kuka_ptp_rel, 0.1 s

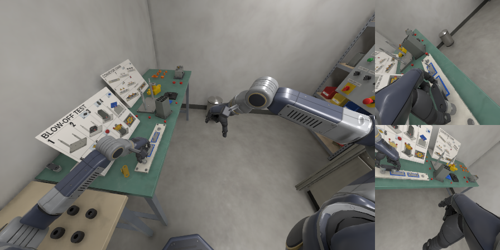R joints 60 100 -79 106 90 -62 20, 493 -171 236, 0 0 -100, 87 50 0, 63, tips 15 -6 125, 15 100 126, 6 44 74, -10 41 66, -22 39 60. L joints 57 53 -83 103 41 -66 19, 521 171 56, 6 0 -100, -93 36 -5, 50, tips 15 -2 125, 15 -89 126, 6 -45 63, -10 -43 56, -22 -42 51. Torso joints 590. Base. Camera 117 -9 608, 73 -8 -68, -11 -99 0

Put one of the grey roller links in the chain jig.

R: GRIP(62.9)
L: PTP_REL {A1 0.32, A2 -0.65, A3 -0.54, A4 -0.25, A5 -0.57, A6 0.57, A7 -0.24}
L: GRIP(34.2)
